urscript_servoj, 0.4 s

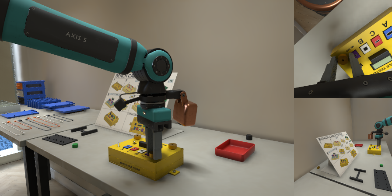R joints 9 -13 120 0 73 5, 509 -68 66, 0 0 -100, 24 97 0, 31. Camera 160 -493 281, 61 78 -13, 79 -62 -3
servoj([0.1508, -0.2201, 2.0926, -0.0018, 1.2686, 0.0940])
rq_move(184)

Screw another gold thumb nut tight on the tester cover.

servoj([0.1527, -0.2210, 2.0919, 0.0009, 1.2673, -0.9091])
